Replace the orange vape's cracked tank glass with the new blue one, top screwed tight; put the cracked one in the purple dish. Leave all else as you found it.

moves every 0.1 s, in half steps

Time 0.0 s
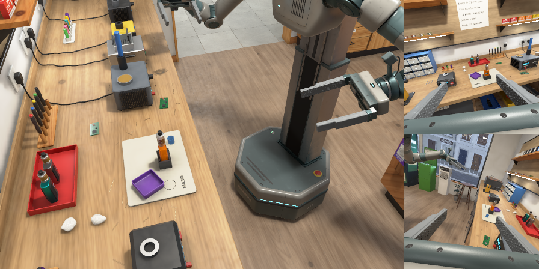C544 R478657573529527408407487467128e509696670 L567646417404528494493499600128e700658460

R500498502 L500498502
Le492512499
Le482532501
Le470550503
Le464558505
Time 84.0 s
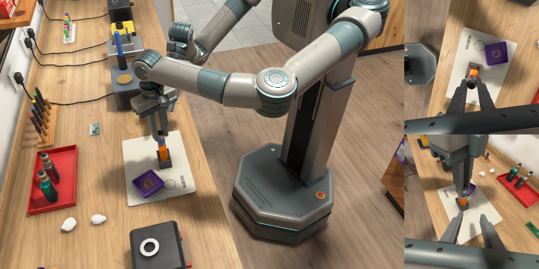C544 R461685468474571434407500536044e488694575 L461690440500600500421500438024e542627414

hold
L502498502500508500500
L502498502500546500500
L502498502500588500500
L502498502500620500500
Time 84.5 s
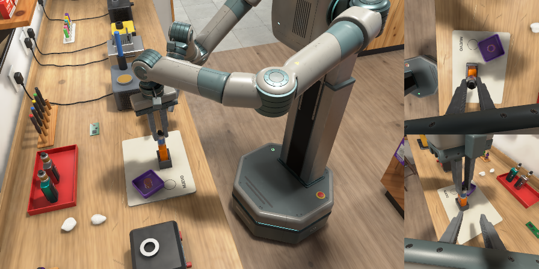C544 R461685468474571434407500536044e488694575 L461690440500600500405500467024e542627414

L502498502500630500500
L502498502500632500500
L504498501500632500500
L504498501500632500500
L504498501500634500500
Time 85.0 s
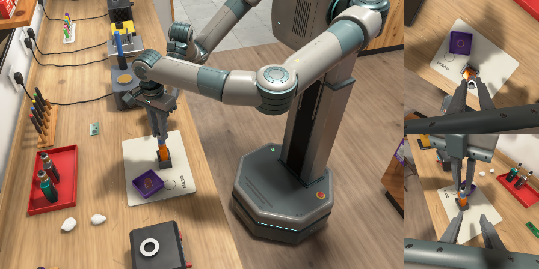C544 R461685468474571434407500536044e488694575 L461690440500600500422500563024e542625414

L504498501500634500500
L504498501500634500500
L504498501500632500500
L504498501500632498500
L504498501500632498500
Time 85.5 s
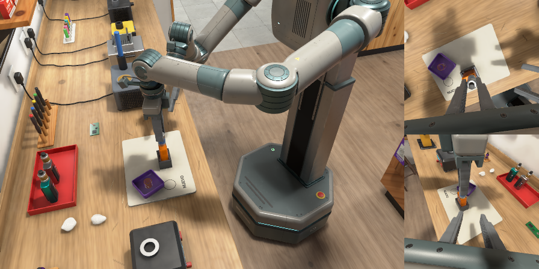C544 R461685468474571434407500536044e488694575 L461690440500600500514500599024e542624413

L502498500500634500500
L502498500500634500500
L502498500500634500500
L502498502500632500500
L502498502500632500500
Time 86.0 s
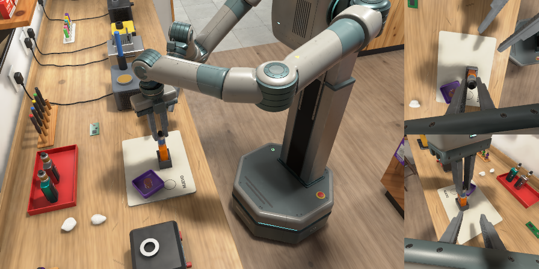C544 R461685468474571434407500536044e488694575 L461690440500600500592500540024e542622413

L502498502500632500500
L502498500500634500500
L504498499500634500500
L504498499500630500500
L504498501500614500500
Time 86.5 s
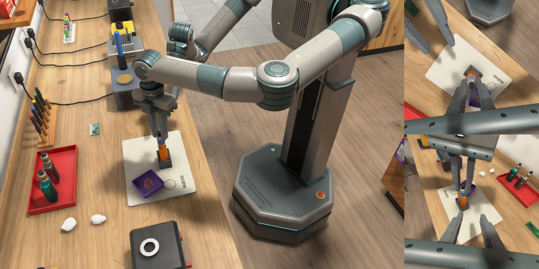C544 R461685468474571434407500536044e488694575 L461690440500600500582501443024e543622413

L502498502500598500500
L502498502500586500500
L502498502498580500500
L502498502498580500500
L502498502498580500500
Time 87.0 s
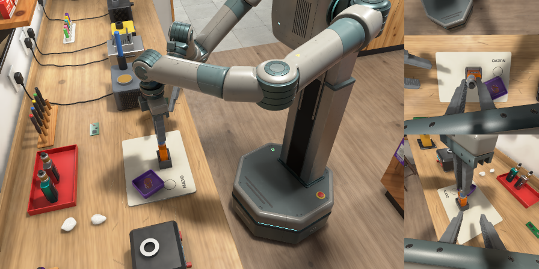C544 R461685468474571434407500536044e488694575 L461690440500600500531500405025e542621413

L502498502500582500500
L502498502500576500500
L502498502500554500500
hold
hold
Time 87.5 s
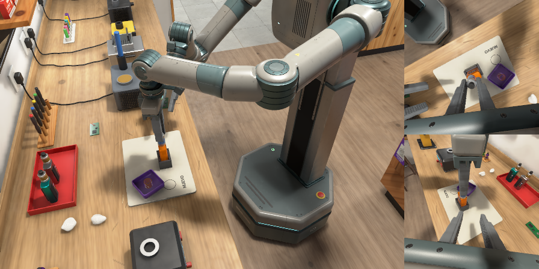C544 R461685468474571434407500536044e488694575 L461691440500600500490500401024e542621413

hold
hold
L502498502500500500516
hold
hold
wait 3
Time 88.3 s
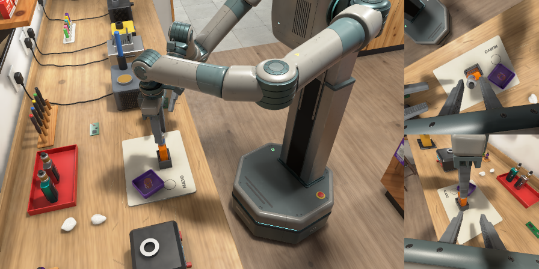C544 R461685468474571434407500536044e488694575 L461691440500600500490500401040e542621413

L502498500500454500493
L502498500500410500500
L502498500500376500500
L502498502500376500500
L502498502500412500500
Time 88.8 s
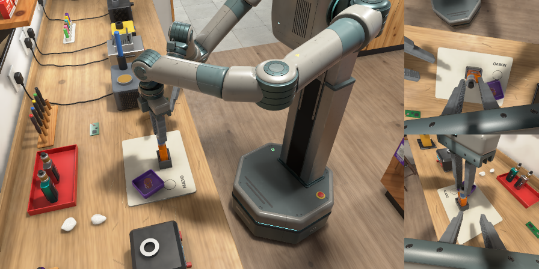C544 R461685468474571434407500536044e488694575 L461691440500600500557500418033e542621413

L502498502500456500500
hold
L504498501500498500467
hold
hold
hold
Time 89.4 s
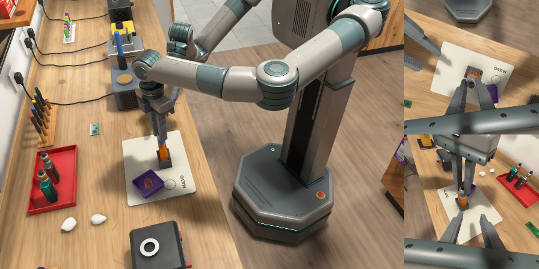C544 R461685468474571434407500536044e488694575 L461691440500600500566500425024e542621413

L502498502500506500500
L502498502500532500500
L502498502500560500500
L502498500500580500500
L504498499500588500500
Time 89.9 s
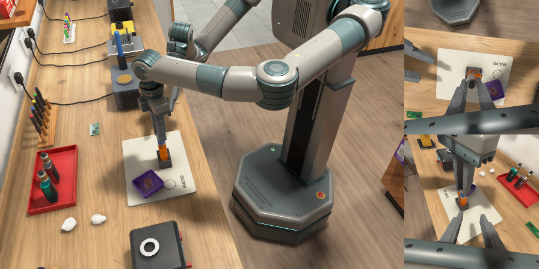C544 R461685468474571434407500536044e488694575 L461691440500600500542500409025e542621413

L504498499500590500500
L504498501500586500500
L502498500498560500500
hold
hold
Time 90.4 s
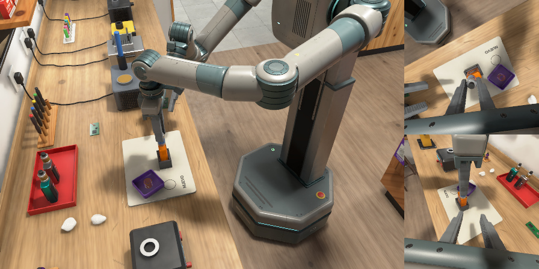C544 R461685468474571434407500536044e488694575 L461691440500600500491500400024e542621414

L502498502500502500500
hold
hold
L502498502500500502516
hold
hold
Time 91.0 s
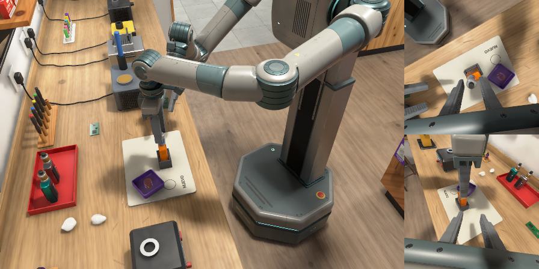C544 R461685468474571434407500536044e488694575 L461691440500600500490500401040e542621413

hold
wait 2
L502486502
L502472500
L502452500
L506440499
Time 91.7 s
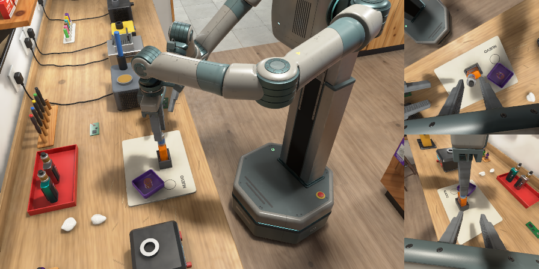C544 R461685468474571434407500536044e488694575 L461687440500600500490500401040e542619413

L516434489498494509500
L531442478497488519504
L542456466495482529500
L550472460496480533506
L553480458496480535500
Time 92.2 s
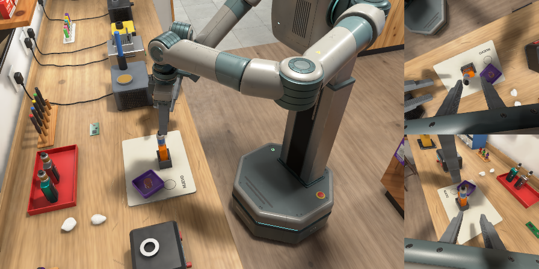C544 R461685468475571434407500536044e488694575 L466676436487599497498497400048e555614402

L551484458496480535500
L548484461496480533500
L543486468497482529500
L534488475498486523500
L523490483499492514503
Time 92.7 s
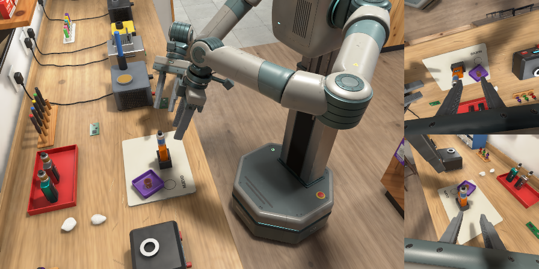C544 R461685468474571434407500536044e488694575 L477673426462592490515495401048e575616389

hold
L504496499498498502500
hold
hold
hold
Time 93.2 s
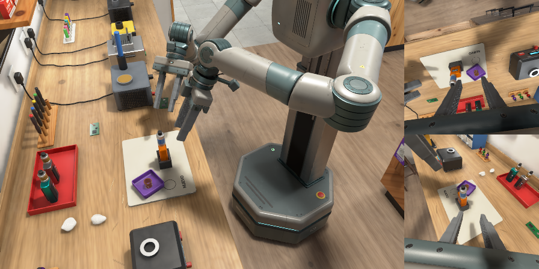C544 R461685468474571434407500536044e488694575 L478672425459591488517495402051e578616388

hold
L502498502
hold
hold
hold
